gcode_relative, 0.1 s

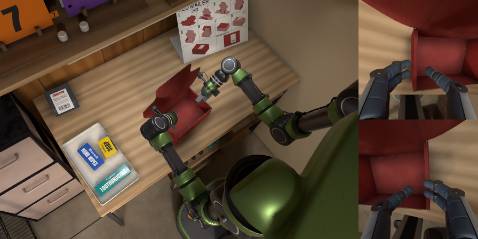R 529 -113 924, 13 19 -97, 16 -97 -17, 21, tips 0 -20 146, 12 19 146, -12 19 147. L 508 99 931, 19 -16 -97, 7 -98 18, 28, tips 0 23 145, 12 -23 147, -12 -22 147. Base. Camera 122 432 2094, 30 -31 -90, -59 -80 8

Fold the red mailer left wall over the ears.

T1 G91 G1 X0.7 Y-0.4 Z-4.0 A0.0 B0.0 C0.0 S21.6
